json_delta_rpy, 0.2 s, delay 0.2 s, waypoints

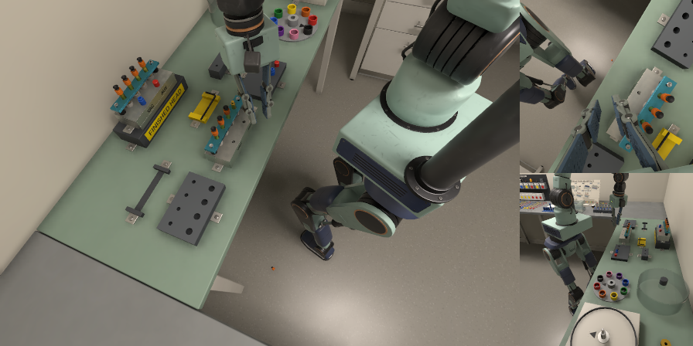R 265 228 977, -16 6 -98, 33 94 0, 23. Camera -26 465 1430, 35 -27 -90, -68 -73 -5

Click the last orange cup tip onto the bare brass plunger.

{"arm": {"position": {"x": -66.2, "y": -32.0, "z": -38.6}, "rotation": {"roll": 2.9, "pitch": 8.6, "yaw": 40.2}}}
